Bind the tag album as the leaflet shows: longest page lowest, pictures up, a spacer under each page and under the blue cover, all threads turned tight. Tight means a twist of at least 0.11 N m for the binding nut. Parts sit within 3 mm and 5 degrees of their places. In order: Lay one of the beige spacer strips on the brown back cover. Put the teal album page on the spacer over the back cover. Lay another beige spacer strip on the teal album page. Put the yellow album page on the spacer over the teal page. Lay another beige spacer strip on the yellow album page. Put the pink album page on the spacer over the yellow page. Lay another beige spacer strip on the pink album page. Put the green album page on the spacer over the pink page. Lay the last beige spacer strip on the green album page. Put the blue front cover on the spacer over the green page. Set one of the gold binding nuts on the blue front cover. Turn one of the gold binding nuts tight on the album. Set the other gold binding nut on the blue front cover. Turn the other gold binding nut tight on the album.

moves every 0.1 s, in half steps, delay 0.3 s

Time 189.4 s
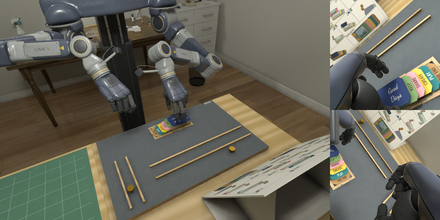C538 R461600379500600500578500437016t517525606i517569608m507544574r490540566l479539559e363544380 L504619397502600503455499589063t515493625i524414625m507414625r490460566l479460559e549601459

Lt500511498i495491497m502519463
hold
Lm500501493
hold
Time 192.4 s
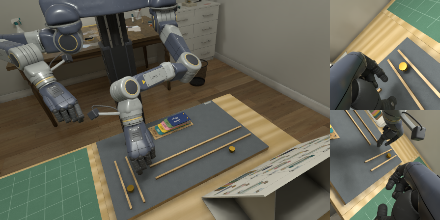C538 R420600370500600500578500437016t517525606i517569608m507544574r490540566l479539559e331551424 L473623336500600502471499596019t515477624i516430625m506457574r490460566l479461559e516582421

hold
L503498501
hold
R499498503 L499498503500500500500
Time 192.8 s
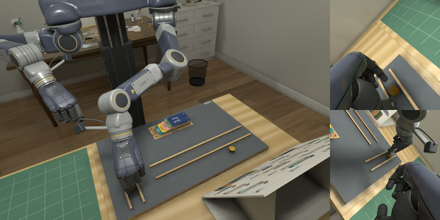C538 R420600370500600500578500437016t517525606i517569608m507544574r490540566l479539559e331551424 L468625326500600501472499596019t515477624i515429626m506457575r490460566l479461559e505577417

hold
hold
Rt501498505i500504506m499500504
Rt501489514i500515515m499503521
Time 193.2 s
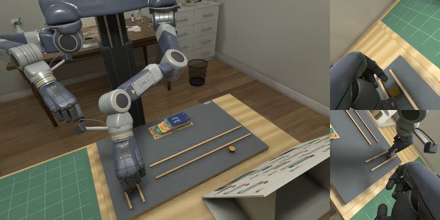C538 R420600370500600500578500437016t517525606i517569608m507544574r490540566l479539559e331551424 L468625325500600500472500596019t515477624i515429626m506457575r490460566l479461559e505577417

Rt501475517i502528516m498524542
Rt498470511i504527509m500548542
Rt499475503i506519501m500557526
Rt498487499i505508499m502535507
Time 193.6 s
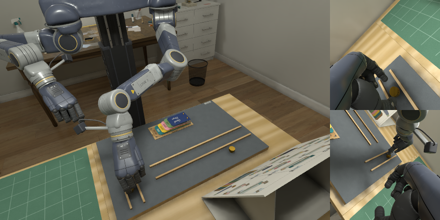C538 R420600370500600500578500437029t518518616i517580620m506544590r490540566l479539559e331551424 L468625325500600500472500596019t515477624i515429626m506457575r490460566l479461559e505577417

Ri503504499m501518500
Rm501506500
hold
Rt500506501i500496501m500496500 L502500503
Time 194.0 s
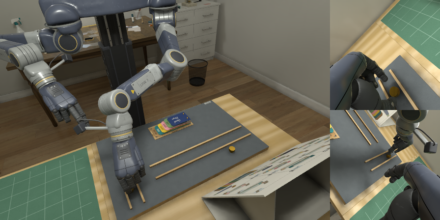C538 R420600370500600500578500437096t516489623i523605624m506601625r490540566l479539559e331551424 L468625325500600500472500596019t515477624i515429626m506457575r490460566l479461559e505577417

Rt500510501i500491501 L502508503
Rm500495500 L504518502
Rt499507500i500494500m500494500 L504522502
Rt499506500i500494500 L502522503
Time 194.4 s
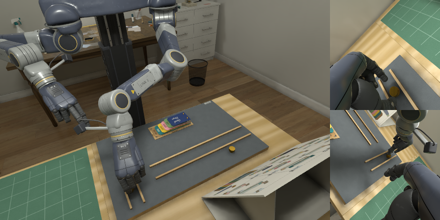C538 R420600370500600500578500437096t516492624i524603625m506603625r490540566l479539559e331551424 L468625325500600500472500596019t515477624i515429626m506457575r490460566l479461559e505577417

Rt500507500i500494500m500495500 L500518504
Rt500507500i500494500m500495500 L500514504
Rt500507500i500494500m500495500 L502508503
Rt500506500i500494500m500495500 L501504502
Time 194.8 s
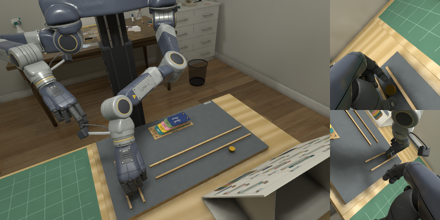C538 R420600370500600500578500437078t515502624i524593625m506597625r490540566l479539559e331551424 L468630325500600500472500596019t515477624i515429626m506457575r490460566l479461559e504579418

Rt500505500i500494500m500495500 L501502502
Rt500505500i500494500m500495500 Le501492497
Ri500495500m500495500
Rt500504500i500495500m500495500
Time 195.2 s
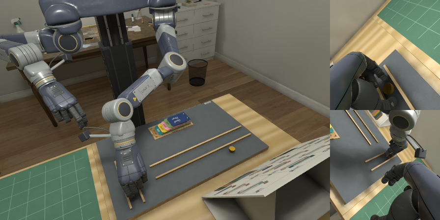C538 R420600370500600500578500437063t515510624i523585625m506590625r490540566l479539559e331551424 L468632325500600500472500596019t515477624i515429626m506457575r490460566l479461559e504580418

Rt500503500i500495500m500495500
Rt500504500i500495500m500495500
Ri500495500m500495500 L500496504
R503498501t500503500i500495500m500495500
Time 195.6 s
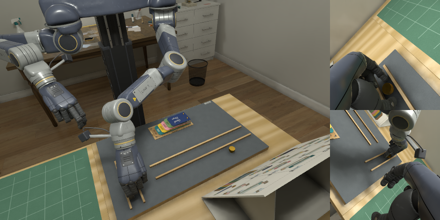C538 R420600370500600500578500437051t515515624i523579625m506584625r490540566l479539559e331551424 L468632325500600500472500596019t515477624i515429626m506457575r490460566l479461559e504579418

Rt500503500i500496500m500495500
Rt500503500i500496500m500495500
Rt500503500i500496500m500495500
Rt500503500i500496500m500495500
